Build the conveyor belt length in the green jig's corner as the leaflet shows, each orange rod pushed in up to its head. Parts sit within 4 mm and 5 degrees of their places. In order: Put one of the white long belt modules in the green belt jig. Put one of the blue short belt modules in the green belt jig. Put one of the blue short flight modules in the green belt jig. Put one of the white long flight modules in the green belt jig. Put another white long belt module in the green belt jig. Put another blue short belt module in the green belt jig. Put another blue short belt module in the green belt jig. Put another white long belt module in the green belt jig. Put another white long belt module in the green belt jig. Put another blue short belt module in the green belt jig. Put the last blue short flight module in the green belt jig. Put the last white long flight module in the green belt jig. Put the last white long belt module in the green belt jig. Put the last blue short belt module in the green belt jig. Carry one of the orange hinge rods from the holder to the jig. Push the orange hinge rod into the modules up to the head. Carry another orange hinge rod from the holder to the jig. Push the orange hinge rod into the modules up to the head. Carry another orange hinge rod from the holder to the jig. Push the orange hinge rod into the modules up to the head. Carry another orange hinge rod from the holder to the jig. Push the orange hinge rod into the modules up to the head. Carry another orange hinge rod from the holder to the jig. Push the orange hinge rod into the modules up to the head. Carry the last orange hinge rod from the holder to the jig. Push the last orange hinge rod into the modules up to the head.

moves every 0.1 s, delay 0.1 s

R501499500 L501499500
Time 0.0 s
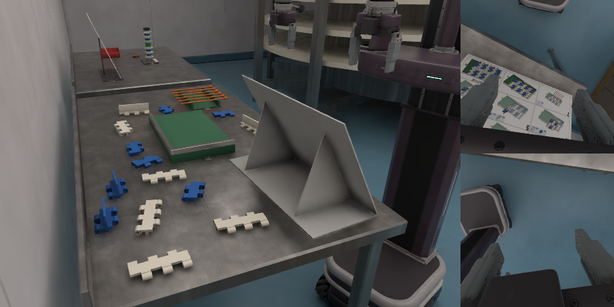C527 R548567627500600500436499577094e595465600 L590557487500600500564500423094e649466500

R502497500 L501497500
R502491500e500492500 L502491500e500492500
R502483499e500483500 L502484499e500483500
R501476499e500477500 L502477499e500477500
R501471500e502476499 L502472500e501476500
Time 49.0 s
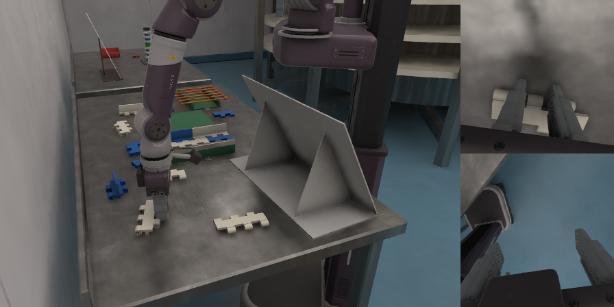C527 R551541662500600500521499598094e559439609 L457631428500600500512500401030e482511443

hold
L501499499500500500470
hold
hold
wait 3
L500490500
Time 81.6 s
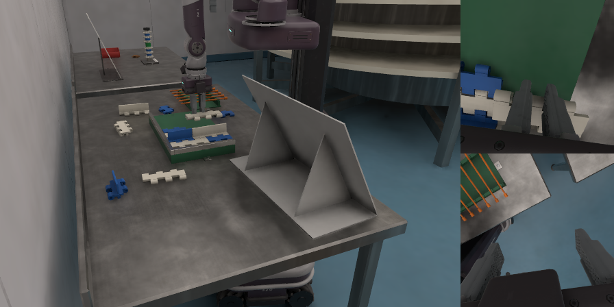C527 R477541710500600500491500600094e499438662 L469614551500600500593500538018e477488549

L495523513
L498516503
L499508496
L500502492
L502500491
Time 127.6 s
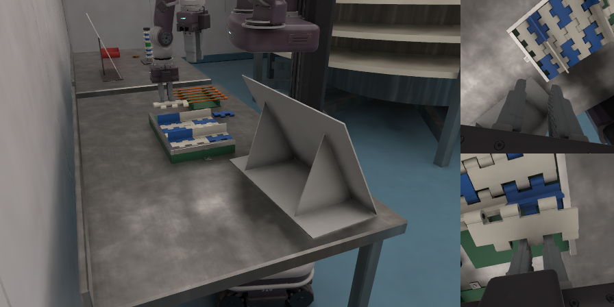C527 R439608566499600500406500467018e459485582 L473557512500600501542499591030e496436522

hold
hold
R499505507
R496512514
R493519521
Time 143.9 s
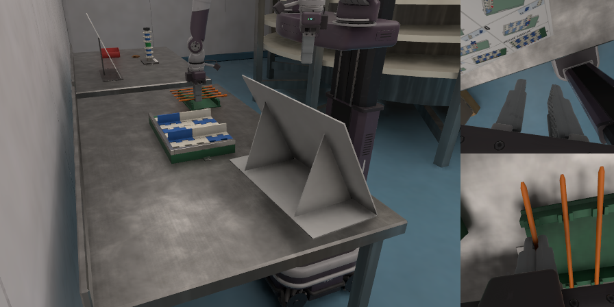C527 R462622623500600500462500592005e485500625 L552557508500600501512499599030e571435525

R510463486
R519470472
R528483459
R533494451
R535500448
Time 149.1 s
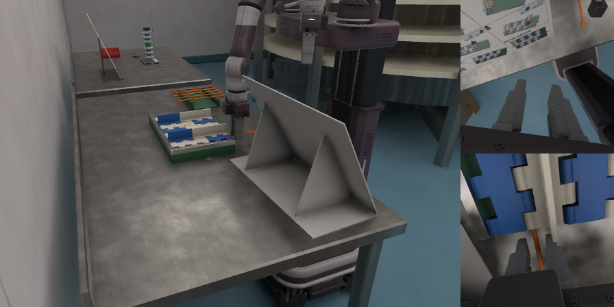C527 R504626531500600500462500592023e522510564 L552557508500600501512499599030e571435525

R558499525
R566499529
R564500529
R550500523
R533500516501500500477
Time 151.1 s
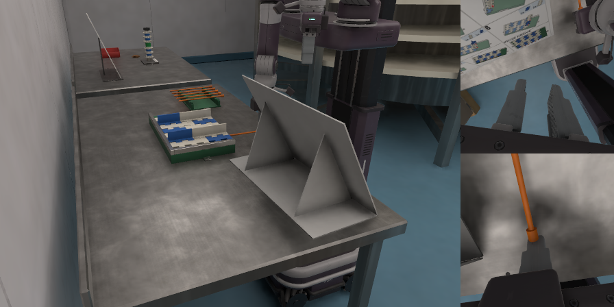C527 R526626540500600500462500592000e534503562 L552557508500600501512499599030e571435524

R487499496
R486499495
R486499495
R487500495
R486499495
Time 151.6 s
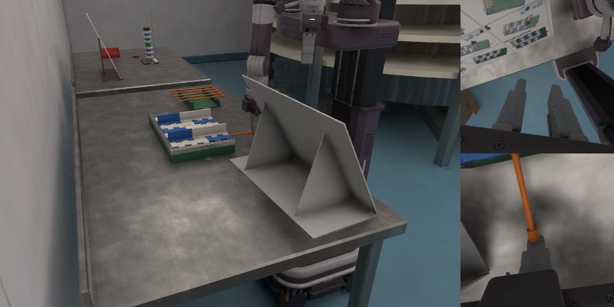C527 R518626537500600500462499592000e530504562 L552557508500600501513499599030e571435525

R487499495
R487499495
R486499495
R486499495
R487499495
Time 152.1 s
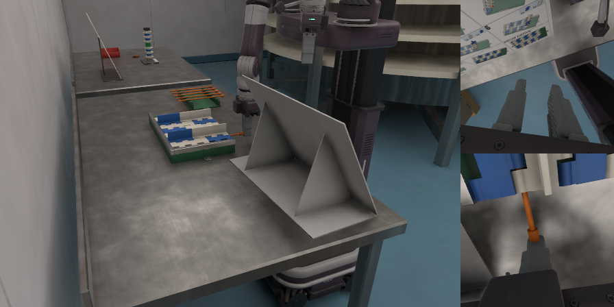C527 R511626534500600501462499592000e526507563 L552557508500600501513499599030e571435525

R486499495
R487499496
R487499495
R488499496
R490499497
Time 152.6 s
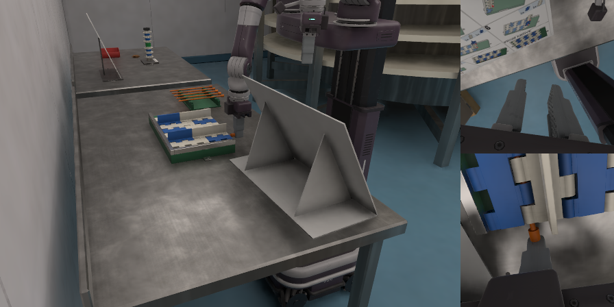C527 R504626531500600501462499592000e522509564 L552557508500600501512499599030e571435525

hold
hold
R499499500499500500500
hold
hold
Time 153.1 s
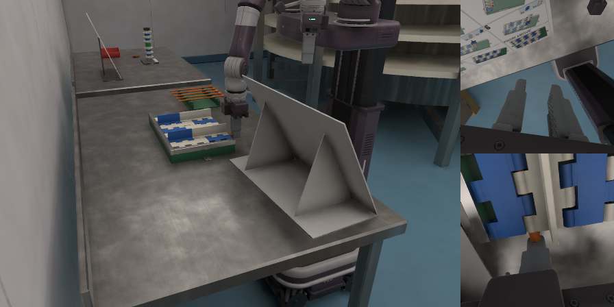C527 R502626530500600500462500592000e521511564 L552557508500600501512499599030e571435525

R504493503
R510484505
R512470508
R508459512500500500510
R497462527500500500506
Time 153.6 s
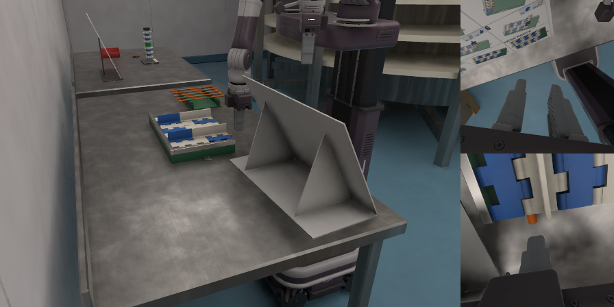C527 R505617532500600499462500592000e523503564 L552557508500600501513499599030e571435524

R485475543
R476489554501500499506
R471498558501500499507
R470502559
R470502559501500500503
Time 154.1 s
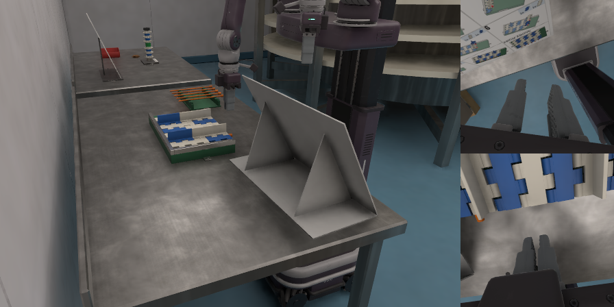C527 R496609552500600499462501592008e514488575 L552557508500600501513499599030e571435524

R471502559
R470502559501500501503
R470502559
R470502559501500500503
R470503559
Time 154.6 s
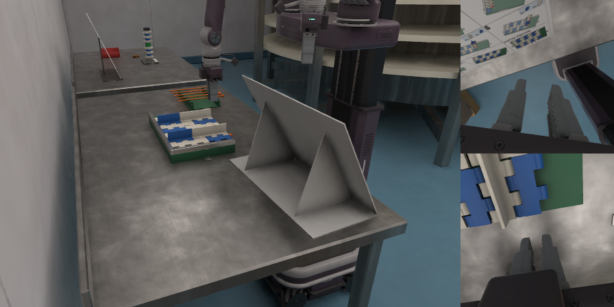C527 R480610582500600499461501592014e499487594 L552557508500600501512499599030e571435524

R469503559501500500503
R469502559
R470501558501500501503
R471502557
R472502554
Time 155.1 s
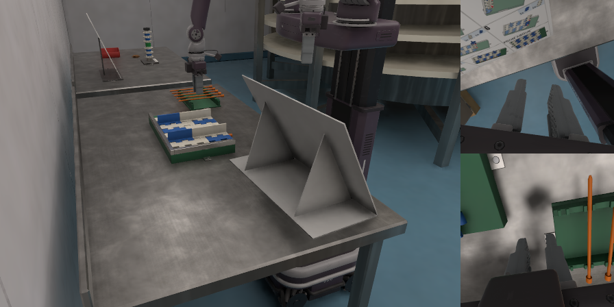C527 R462611614500600499461501592023e489489617 L552557508500600501512499599030e571435524

R477502543
R485501529
R493500515
hold
hold
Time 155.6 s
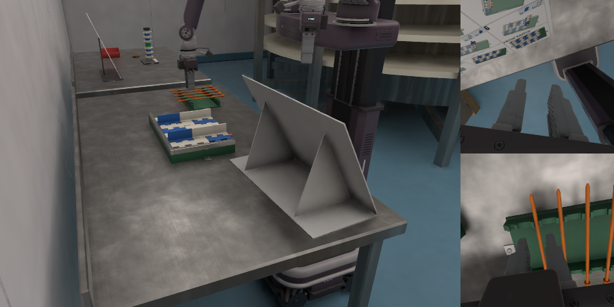C527 R454612630500600500461500592023e485493630 L552557508500600501512499599030e571435524

hold
R505507502
R509517505
R512525506
R512528505
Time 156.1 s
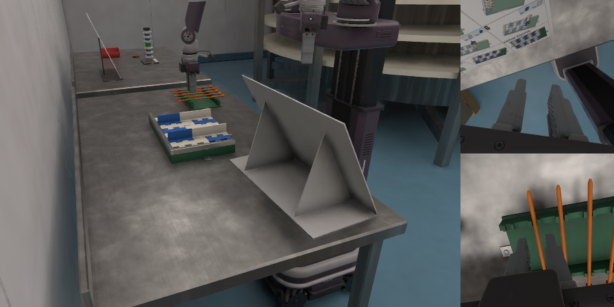C527 R456617632500600500461500592023e485495631 L552557508500600501513499599030e571435525

R508525503
R504518501
R501509500
hold
hold
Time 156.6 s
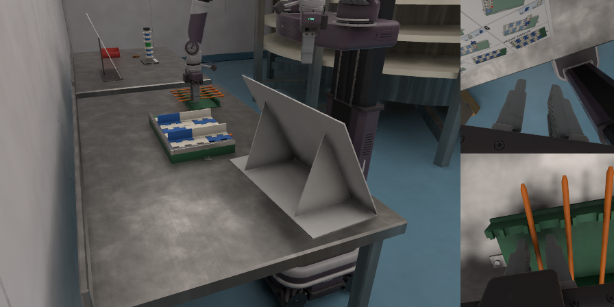C527 R458627633500600500461500592023e484505632 L552557508500600501512499599030e571435525

R501499500499500500477
hold
hold
hold
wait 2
R501491500
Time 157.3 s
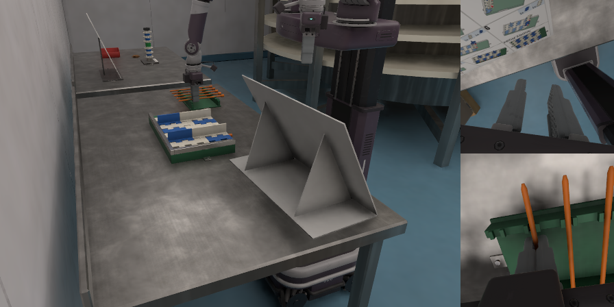C527 R458627632500600499462501592005e484505632 L552557508500600501512499599030e571435525

R501481500
R501468500
R503461497
R511463485
R520470472
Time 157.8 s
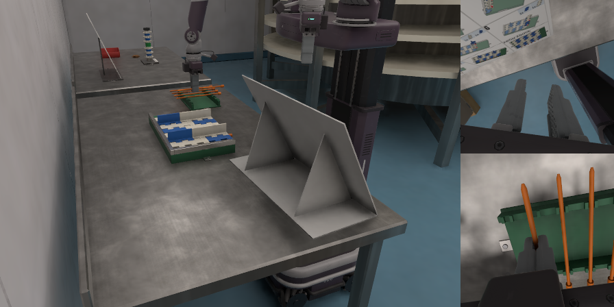C527 R459614632499600500461500592005e486494632 L552557508500600501512499599030e571435524

R528483459
R533494451500500499500
R535500447
R535501447
R536501447
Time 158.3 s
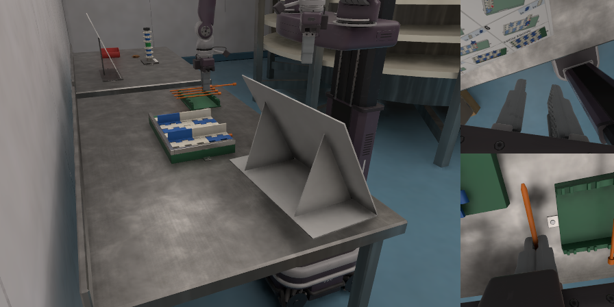C527 R473608608500600500462499592005e492484616 L552557508500600501512499599030e571435525

R536501447
R535501448500500500500
R535501447
R535501447
R536501448
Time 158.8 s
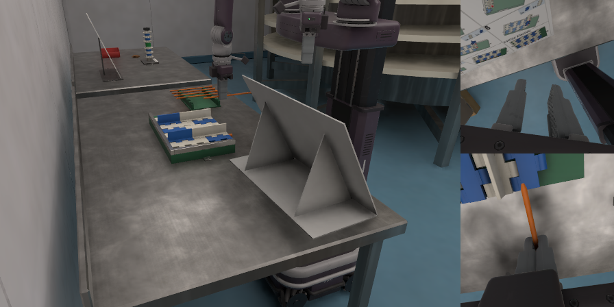C527 R491609581499600501462499592005e503484592 L552557508500600501512499599030e571435525

R535501449
R533501451
R526501462
R518501475
R509500488
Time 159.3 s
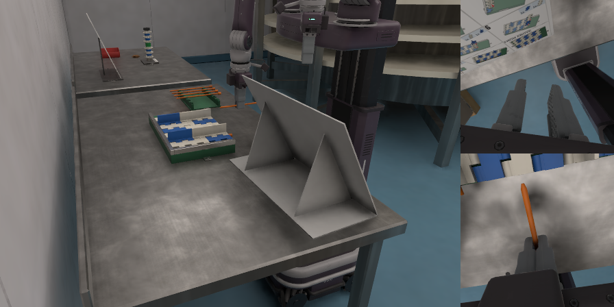C527 R507610558499600501461499592005e518486575 L552557508500600501513499599030e571435525

hold
hold
hold
hold
hold
R504508494
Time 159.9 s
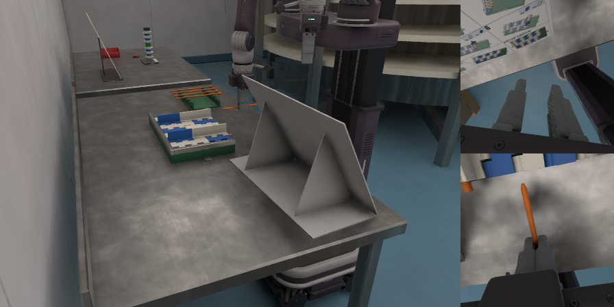C527 R508610556500600500462500592005e520486574 L552557508500600501513499599030e571435524

R507517487
R511527481
R512531478
R508528482
R501520489
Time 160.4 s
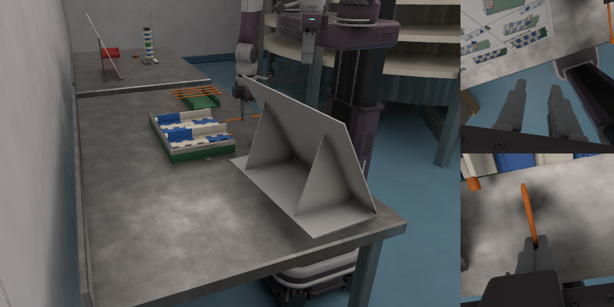C527 R512620548500600501462499592005e523497568 L552557508500600501512499599030e571435525

R496510494
R493503496
R491500497
R491499497
hold
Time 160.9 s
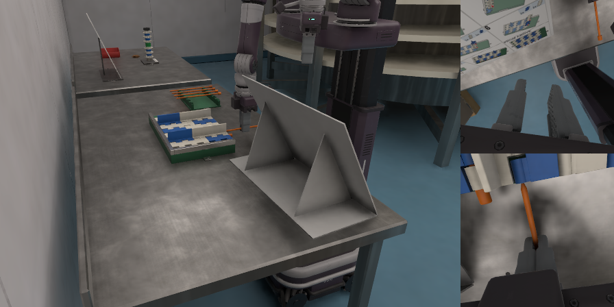C527 R509626544500600500462500592005e522504567 L552557508500600501513499599030e571435525

hold
hold
hold
R500499501
hold
hold
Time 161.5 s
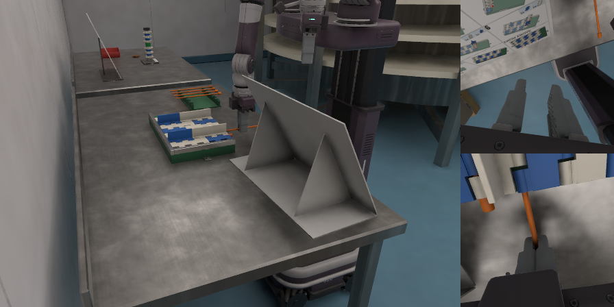C527 R508626543500600500462500592005e522504567 L552557508500600501512499599030e571435525

R500499502
hold
hold
hold
R495499499
R490499496
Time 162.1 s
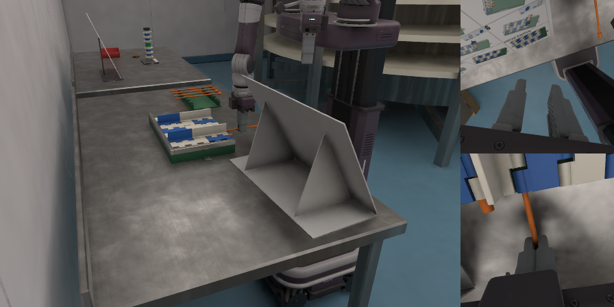C527 R508626543500600500462500592005e521504567 L552557508500600501512499599030e571435525

R488499495
R488499495
R488499496
R487499496
R487499496
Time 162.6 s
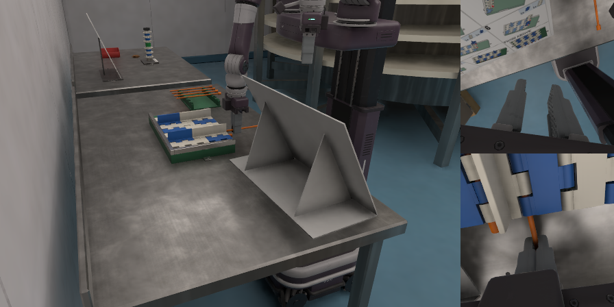C527 R502626541500600500462500592005e519506567 L552557508500600501513499599030e571435525

R488499496
R493499498
R498499500500500500518
hold
hold
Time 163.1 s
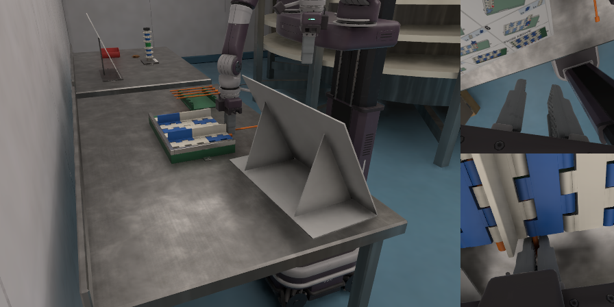C527 R497626539500600500462500592007e516508568 L552557508500600501513499599030e571435525

hold
R502499502
R511499505
R523499510
R542499518
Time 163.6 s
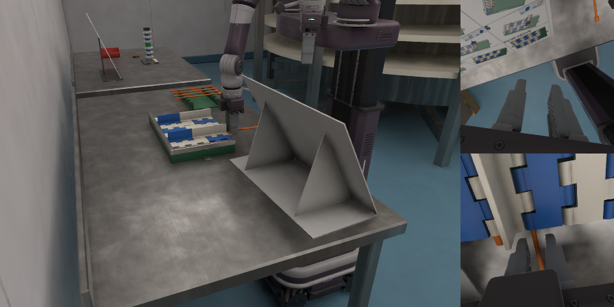C527 R499626540500600501462500592023e517507568 L552557508500600501512499599030e571435524

R558500526
R566500530
R564499529500500500500
R550499523
R534500516500500500477
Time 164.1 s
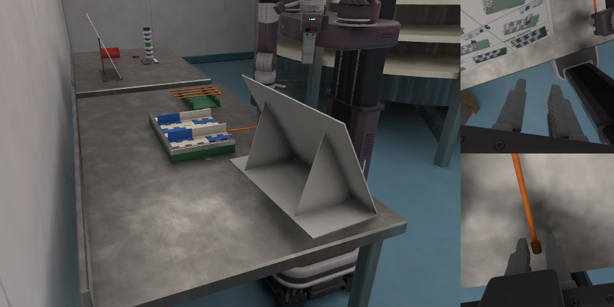C527 R530626553500600500462500592023e532500565 L553557508500600501512499599030e571435524

R517500508e514500502
Re506501504 Le500499500
Le499499499
R499499500 Le497498497
R493500497
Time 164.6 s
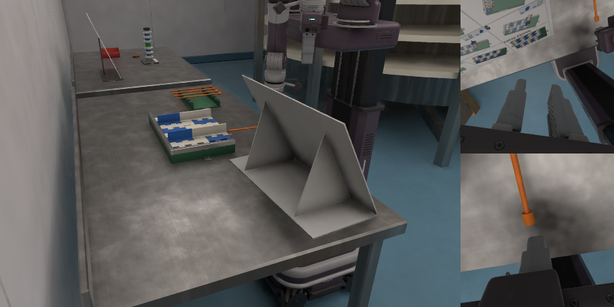C527 R536626555500600500462500592000e539499565 L552557508500600501512499599030e572436525

R487500495
R484500495
R485499495
R486499495
R487499495
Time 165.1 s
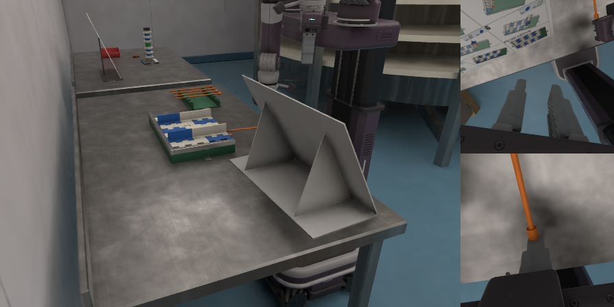C527 R529626552500600500462500592000e534500565 L552557508500600501512499599030e571435524

R486499494
R484499493
R485500495
R485500495
R487499495
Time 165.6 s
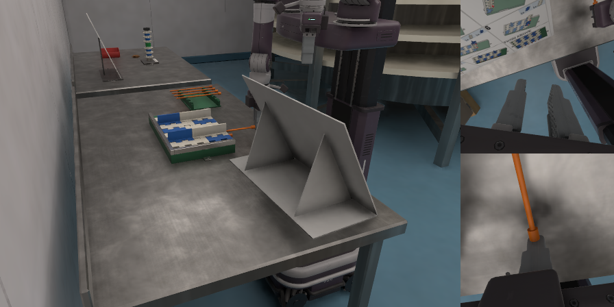C527 R522626549500600500462500592000e530501566 L552557508500600501513499599030e571435524

R487498495
R487499496
R486499495
R486499495
R486499495
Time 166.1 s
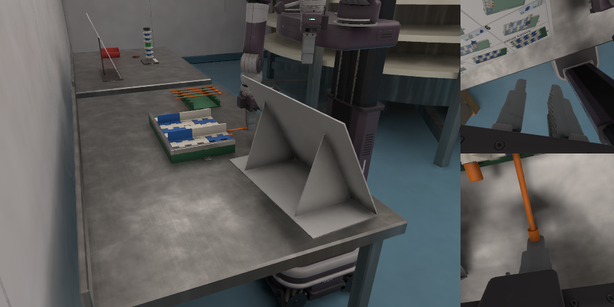C527 R514626546500600500462500592000e525502566 L552557508500600501513499599030e571435524

R487499496
R487499495
R487499495
R486499495
R486499495
